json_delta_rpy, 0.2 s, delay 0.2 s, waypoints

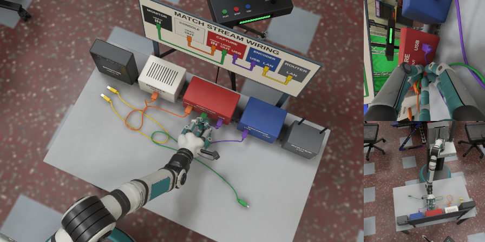R 795 -227 51, 92 -2 -40, -29 64 -71, 14, tips 0 -15 147, 14 -5 147, 8 12 147, -7 14 147, -16 -6 147. Base. Camera 396 -338 1403, 27 13 -95, 43 -90 0

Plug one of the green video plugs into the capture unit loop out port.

{"arm": {"position": {"x": 2.4, "y": -0.4, "z": -1.9}, "rotation": {"roll": -0.2, "pitch": 0.4, "yaw": -0.1}, "grip": 0.10, "thumb": {"thumb_x": 0.0, "thumb_y": -0.1, "thumb_z": 0.0}, "index": {"index_x": -0.1, "index_y": -0.3, "index_z": -0.7}, "middle": {"middle_x": 0.0, "middle_y": -0.1, "middle_z": -1.0}, "ring": {"ring_x": -10.1, "ring_y": -10.9, "ring_z": -3.1}, "little": {"little_x": 14.5, "little_y": 13.5, "little_z": -10.0}}, "base": {"forward": -0.1, "left": 0.5, "turn_left": 0.0}}
